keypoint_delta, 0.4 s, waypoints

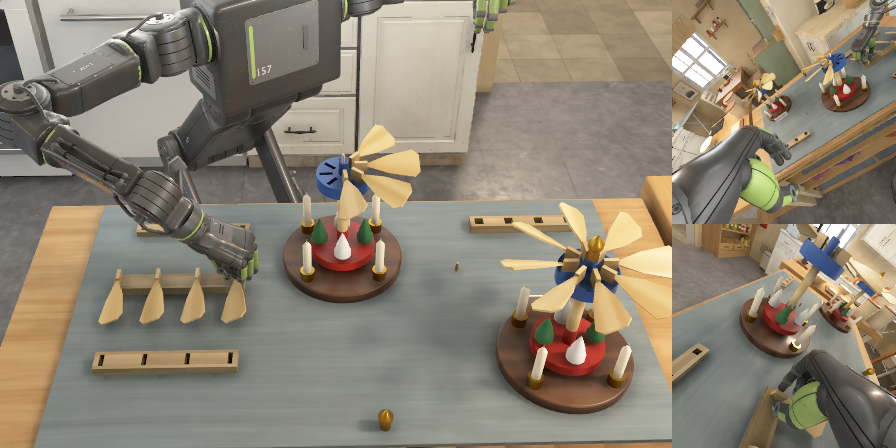R -164 963 969, 0 100 9, 100 0 2, 4, tips 15 33 124, 16 61 125, 6 43 74, -10 40 66, -21 39 59. L 266 697 1360, 0 100 0, -7 0 100, 32, tips 15 -23 124, 24 -71 125, 6 -70 126, -10 -40 66, -21 -39 60. Base. Camera 1008, 0 66 75, 100 0 0

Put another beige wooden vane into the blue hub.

R500500500505500500496500500t500506500i500493500m500500499r500500499l500500500 L500500500500500504501500495t500500500i500499500m500499500r500500500l499500500 B500500500
